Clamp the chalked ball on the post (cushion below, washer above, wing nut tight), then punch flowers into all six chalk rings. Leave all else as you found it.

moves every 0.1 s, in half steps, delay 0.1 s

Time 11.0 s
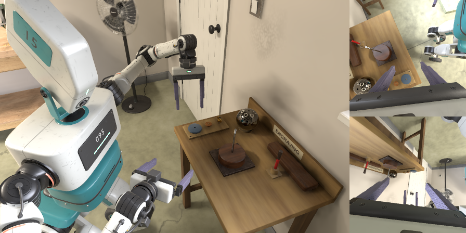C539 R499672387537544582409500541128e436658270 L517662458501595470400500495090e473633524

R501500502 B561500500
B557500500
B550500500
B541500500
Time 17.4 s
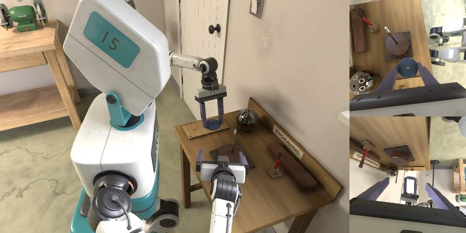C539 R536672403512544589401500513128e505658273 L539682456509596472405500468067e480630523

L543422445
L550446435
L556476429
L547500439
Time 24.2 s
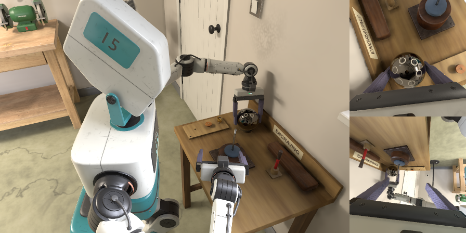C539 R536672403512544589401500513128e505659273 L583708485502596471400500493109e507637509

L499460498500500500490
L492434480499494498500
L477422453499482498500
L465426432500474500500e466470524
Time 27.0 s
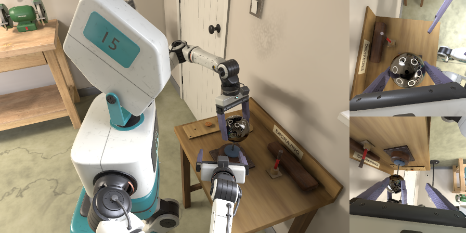C539 R536672403512544589401500513128e505658273 L556682433516596476417500444110e502624511

L498558501e501514502
L498534501
L498512501
hold
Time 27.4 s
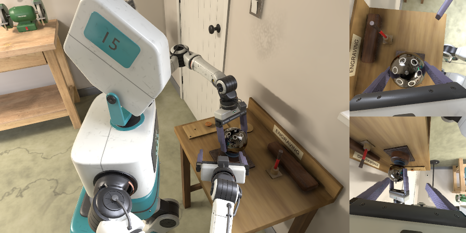C539 R536672403512544589401500513128e505658273 L556694433516596475417500445110e503627512

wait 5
L500498500500500500515
hold
hold
hold
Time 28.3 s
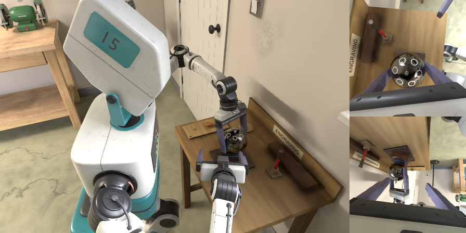C539 R536672403512544589401500513128e505658273 L557694433516596475417500444124e503627512

L498502501
hold
L492492507
L483474522
L474458543
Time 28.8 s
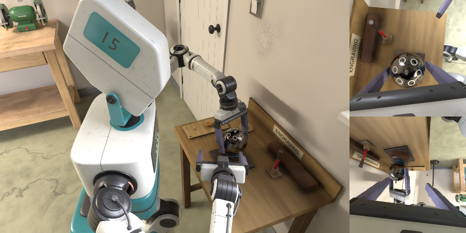C539 R536672403512544589401500513128e505658273 L555692435516596476417500444125e500626513

L465452563
L462464579500500500460
L463488587500500500460
L468510594501500502460
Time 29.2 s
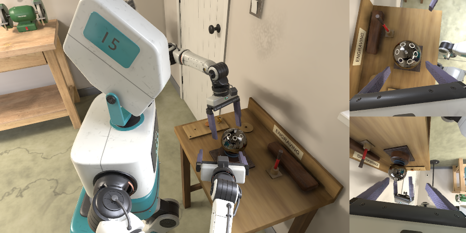C539 R536672403512543589401500513128e505658273 L548684450517595475417500444125e483629522

L471522595503502503500
L471532595509506505460
L471540595516514509460
L474546592523522510461
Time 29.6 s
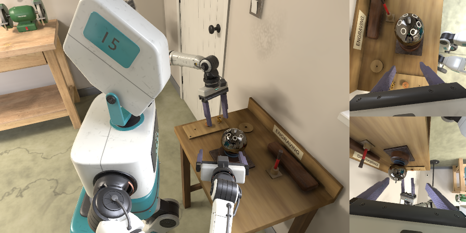C539 R536672403512543589401500513128e505658273 L541690471514597478415500447085e469635527

L476550587529526514500
L480544570529526514500
L487534550521520511500
L492520529514512508500
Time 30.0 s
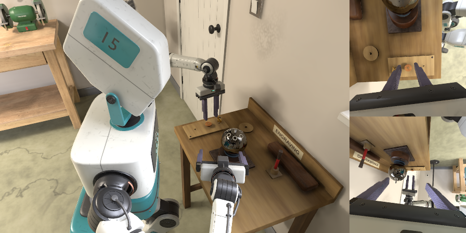C539 R536672403512544589401500513128e505658273 L536699488502600496406500465046e469636527

L498508511
hold
L500500500
hold
L500512500
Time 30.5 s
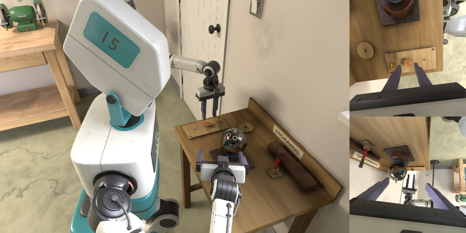C539 R536672403512544589401500513128e505658273 L536701490500600500405499468046e470636526

L498536501
L498550501
L498546501
L500532500
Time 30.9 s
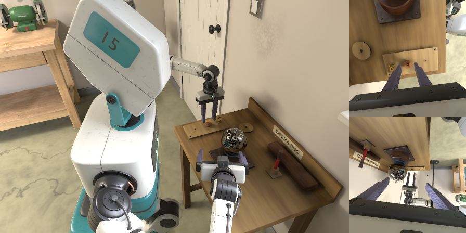C539 R536672403512544589401500513128e505658273 L535709491499600500405499468046e470638527

L500516500
L500506500
hold
hold
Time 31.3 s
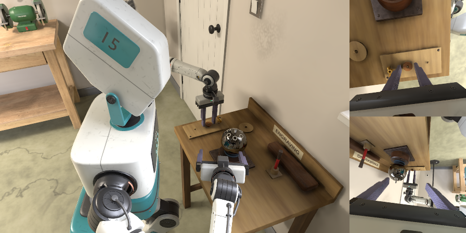C539 R536672403512544589401500513128e505658273 L535713491500600500405500468046e470638526

L499500498500500500460
L500500500500500500460
L500500500500502500460
hold
L500500500500500500462
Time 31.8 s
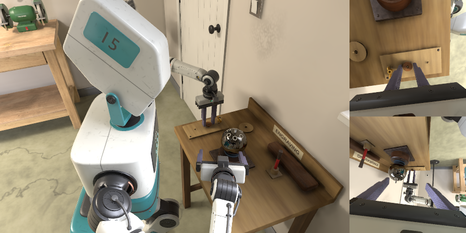C539 R536672403512544589401500513128e505658273 L535713491500600500405500469031e470638527

hold
L500496500
L502474499
L503450492
Re500498500 L512442465e526478494
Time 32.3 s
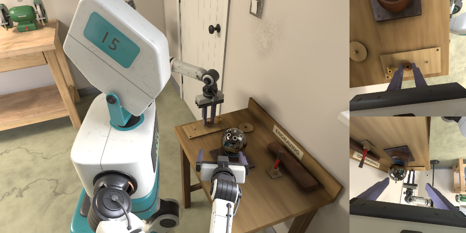C539 R536672403512544589401500513128e505658273 L536709490500600500405500468031e470637526

L523446437
L530452422
L530456413
L531452415
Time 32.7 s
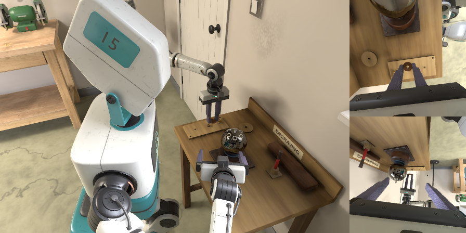C539 R536672403512544589401500513128e505658273 L541697476500600500405500468031e485631522

L529444420
L527436425
L526430430e556454457
L525426432
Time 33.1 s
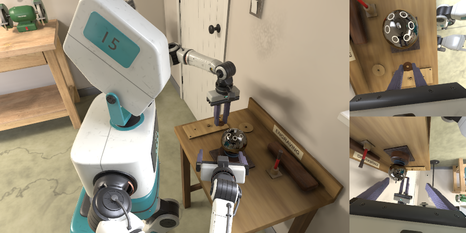C539 R536672403512544589401500513128e505658273 L547684459500600500405500468031e499622513

L524426435
L524444430
L527464425
L522490436
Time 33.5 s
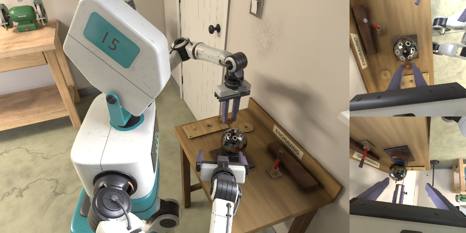C539 R536672403512544589401500513128e505658273 L552670443499600500405499468031e510614501

L517508455
L510510477
hold
hold
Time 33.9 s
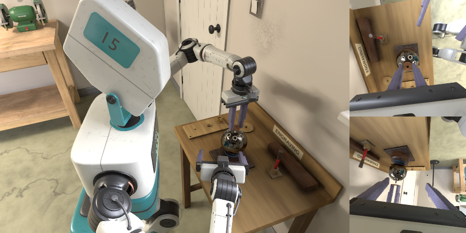C539 R536672403512544589401500513128e505658273 L555670435499600500405499468031e514614496

hold
hold
hold
L500502500
hold
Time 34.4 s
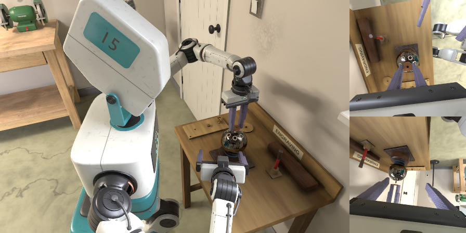C539 R536672403512544589401500513128e505658273 L555671435500600500405500468031e514614497

hold
hold
L499506503
L500512504
L501514504
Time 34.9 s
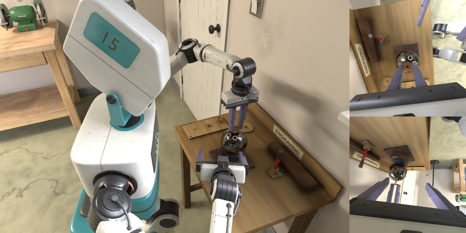C539 R536672403512544589401500513128e505658273 L555672435500600500405500468031e514614497

L501516502
L500516500
L500514500
L500510500
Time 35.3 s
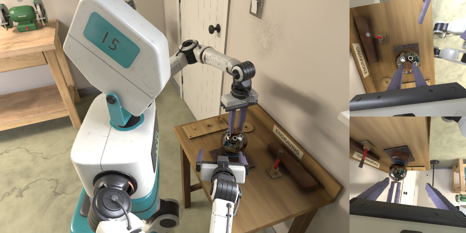C539 R536672403512544589401500513128e505658273 L555675435500600500405500468031e514616498

hold
hold
L500500500500500500510
L500500500500500500509
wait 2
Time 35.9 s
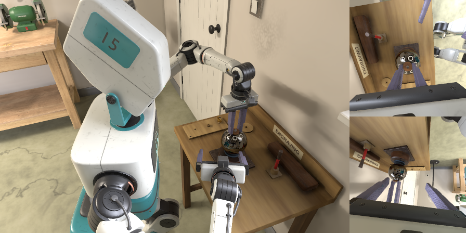C539 R536672403512544589401500513128e505658273 L555676435500600500405500468041e514616498

L499488503e496488500
L497464510
L489456532
L479470566
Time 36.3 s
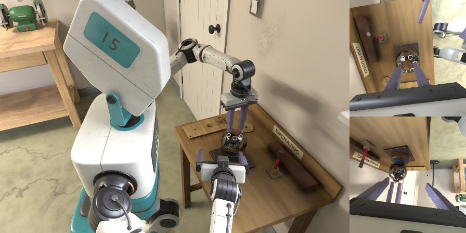C539 R536672403512543589401500513128e505658273 L555671437500600500405500468040e511614500

L472490588
L473506596
L481524595502500499505
L493542591502502499500e447530545
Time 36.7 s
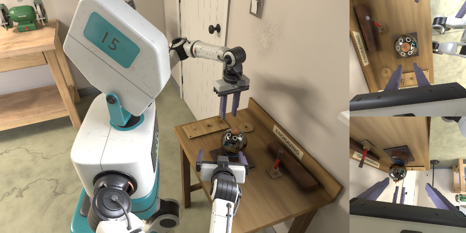C539 R536672403512543589401500513128e505658273 L549670456500600499405500468040e498619513

L499556584
L503562580501502502500
L505564580501502502500
L505564580500502500500
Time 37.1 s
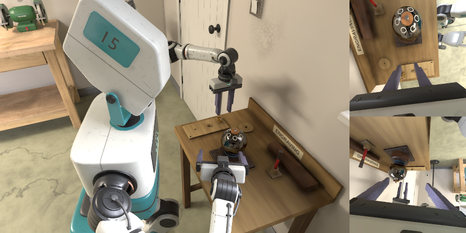C539 R536672403512544589401500513128e505658273 L549682475500600500405499470045e489627520

L505564578502504499500
L505562578
L505554567500502500500
L503542552
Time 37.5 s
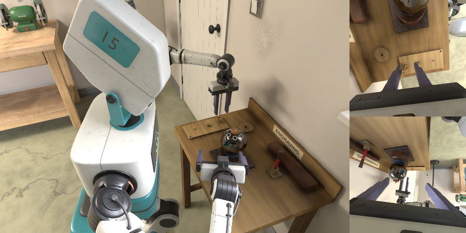C539 R536672403512544589401500513128e505658273 L550696493499600500404499472045e482633523

L502524532
L501510513502500499500
hold
hold
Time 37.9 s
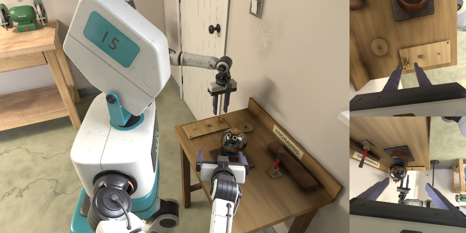C539 R536672403512544589401500513128e505658273 L551701498500600500404500472045e480634524

hold
hold
hold
L501498497
hold
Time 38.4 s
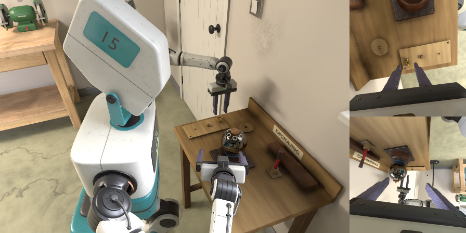C539 R536672403512544589401500513128e505658273 L551701498500600500404500472045e480634524

hold
hold
L500526500500494500477
L498548501500488500500
L496552501500490500500
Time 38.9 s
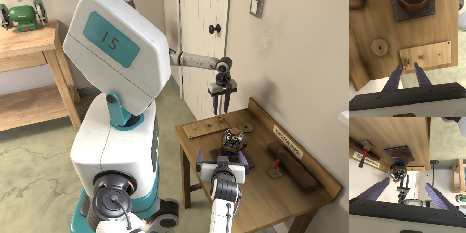C539 R536672403512544589401500513128e505658273 L551704498499600500405500469045e481635524

L498540501499494498500
L500524500
L501510502
hold
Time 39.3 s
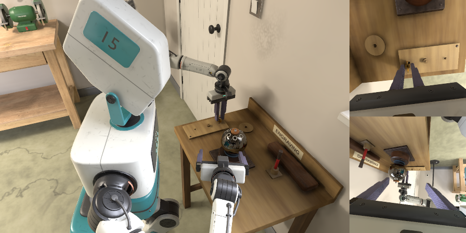C539 R536672403512544589401500513128e505658273 L550712498500600500406500466022e480636524

L500500500
L500500500500500500478
hold
hold
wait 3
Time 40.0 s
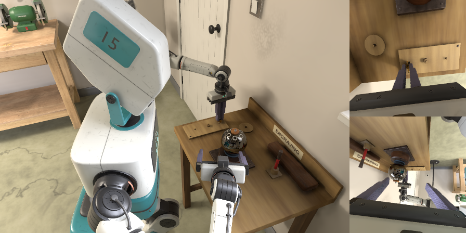C539 R536672403512544589401500513128e505658273 L551712498500600500406500466003e480636524

L500496500
L499472498
L501448491e501480497
L504440460e517478493
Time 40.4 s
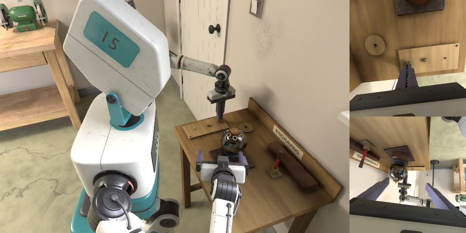C539 R536672403512544589401500513128e505658273 L551708498500600500406500466003e480634524

L505446425e535480486
L506452405501502502500
L508452400
L508450405
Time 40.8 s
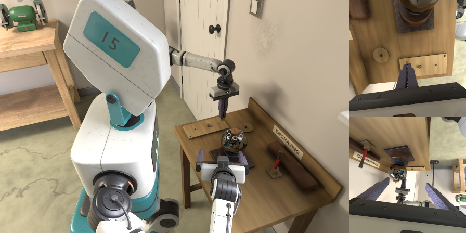C539 R536672403512544589401500513128e505658273 L552696481500600501406500466003e490629520

L507442409498502501500
L507432414
L505426421500502500500e545456461
L506422427
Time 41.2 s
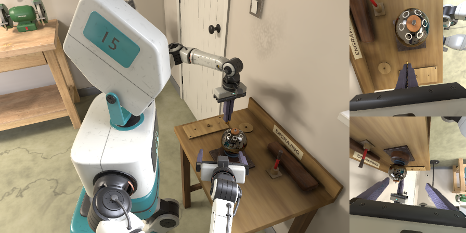C539 R536672403512544589401500513128e505658273 L553682461500600500405500467003e501622512

L506422427
L508438422
L508458417
L506486427
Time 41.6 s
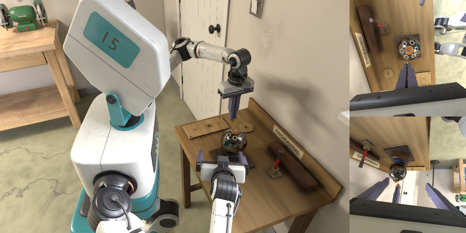C539 R536672403512544589401500513128e505658273 L555667444500600501405500468003e510613500

L503508447
L502510473
L501504491
hold
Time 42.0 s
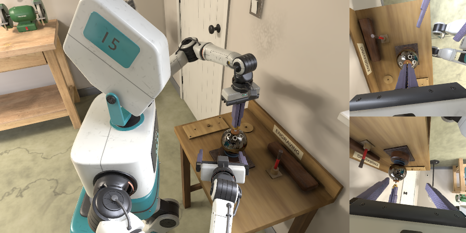C539 R536672403512544589401500513128e505658273 L555667435500600501405500468003e514612496

hold
hold
hold
L501500502
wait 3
L500506500
L500510500e497498503
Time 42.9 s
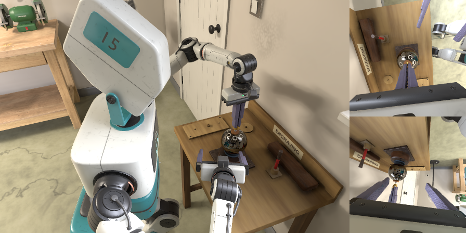C539 R536672403512544589401500513128e505658273 L555667435500600500405500468003e514613496

L500512500
L498512501500508500500
L498510501500542500500
L500504500500580500500
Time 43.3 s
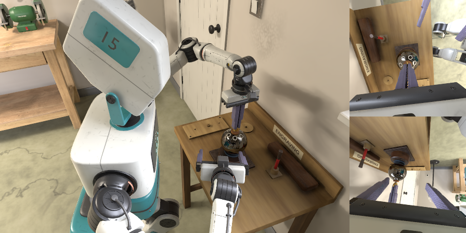C539 R536672403512544589401500513128e505658273 L555670435500600500403500474003e514613497

L500504500500596500500
L500504500501598502500e503510501
L498504501501598502500
L498504501501600502500
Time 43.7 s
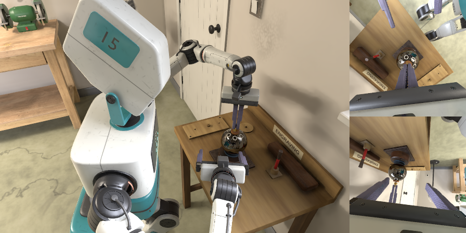C539 R536672403512544589401500513128e505658273 L555670435500600500410500543003e515616497

L498504501500600500500
L498504501500600500500
L498504501501600502500e504508499
L498504501503600501500
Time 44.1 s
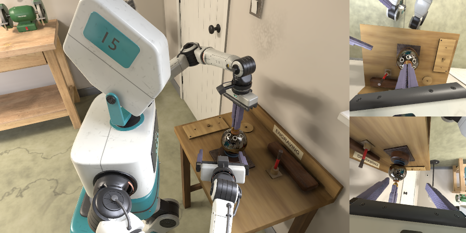C539 R536672403512544589401500513128e505658273 L555670435501600500464501593003e516619497

L498504501503598501500
L498502501501598502500
L498502501500600500500e503510501
L498502501500594500500
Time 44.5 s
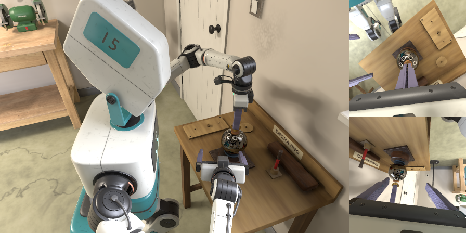C539 R536672403512544589401500513128e505658273 L555670435500600500537500593003e516621497

L498502501501556502500
L498502501501520502500
hold
hold
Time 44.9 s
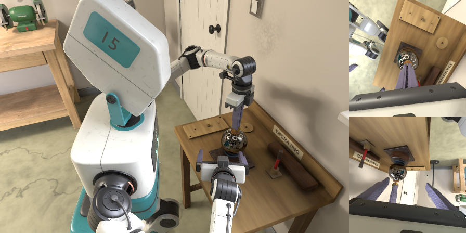C539 R536672403512544589401500513128e505658273 L555670435500600500567500575003e517622497

L498502501500498500540
L498502501500498500540
L498502501501500502540
L500502500500500500540
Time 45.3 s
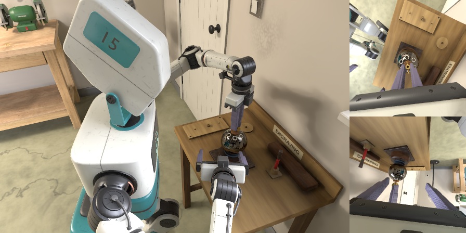C539 R536672403512544589401500513128e505658273 L555670435500600500566500575039e517622497

L502500499500500500519
hold
hold
hold
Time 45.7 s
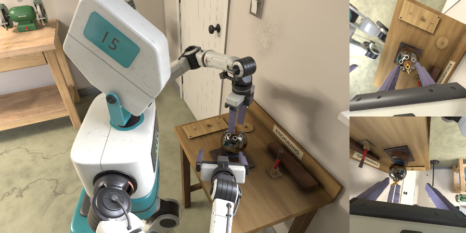C539 R536672403512544589401500513128e505658273 L555670435500600500566500575058e517622496

R504502500500500500460 L500500496500496500500
R528510500500500500460 L509498473500484500500
R554520500500502500460 L515498451500470500500
R580530501 L507500446500462500500
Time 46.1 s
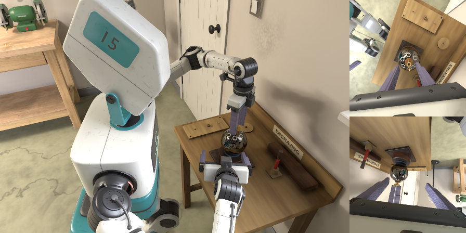C539 R542674403512544589401500513128e506660274 L557670429500600500557500582058e520621492

R597536501500504500500 L494500453500460500500
R603538500500506500460 L484500465500462500500e506484483
R603538500500506500460 L475500473500462500500
R603536500500504500460 L470498490500462500500
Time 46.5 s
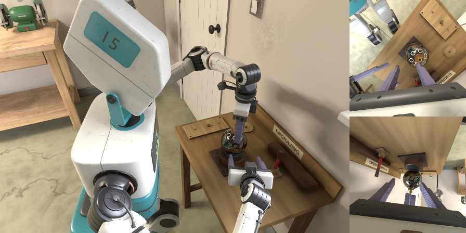C539 R564682403514543589401500516088e512665283 L554670421500600501530499595058e522618487

R605536500499504498460 L474500506498462501500
R603538500499506498462e531510552 L481500523498460501500
R599536500 L492500533500460500500
R582530500500504500500 L506500538500462500500
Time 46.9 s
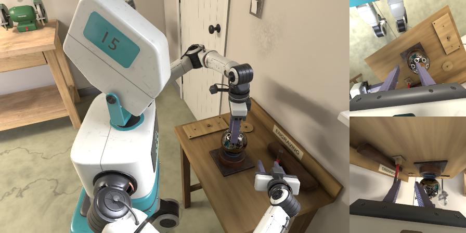C539 R586690403516543589402500518046e518669295 L550670425501600500500500600057e519618492

R558520501500504500500 L520500541501462502500
R530510501 L534500538501460502500
R511502500 L544502526500460500500
L551502510502462499500
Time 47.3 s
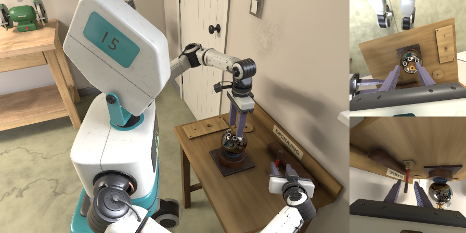C539 R594693404517543589402500519045e521669301 L557670432500600500471500596058e518618494

L550500496502462499500
L541500480500462500500e517488467
L530500471499462498500
L517500466499462498500
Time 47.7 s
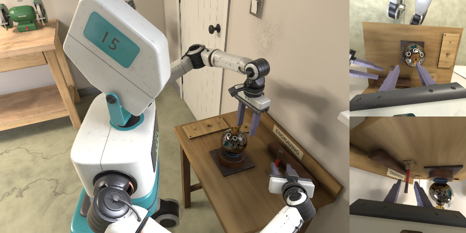C539 R594693404517543588402500519045e521669301 L566670429499600500444499583058e521617487

L500500468499462498500
L484500476499462498500
L473498487499462498500
L469498503500462500500
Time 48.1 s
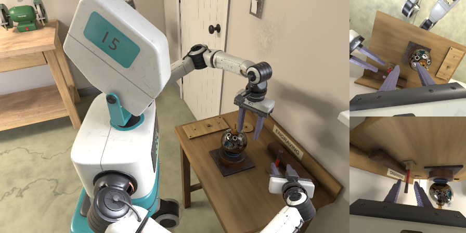C539 R594693403517543588402500519045e521669301 L563670424500600500422500563058e522615485

L469500521500462500500
L474502534500460500500
L481502544499460503500
R500500500 L499500552499462503500
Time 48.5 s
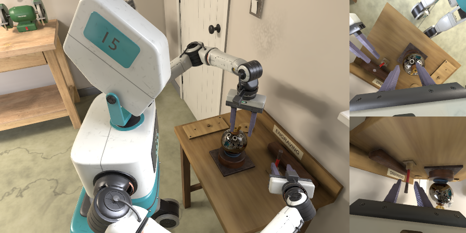C539 R594693403517543589402500519045e521669301 L558670430500600500407501537057e517615493

L514500552501462502500
L526500544503462501500e489494511
L536500531502462499500
L540500514502462499500
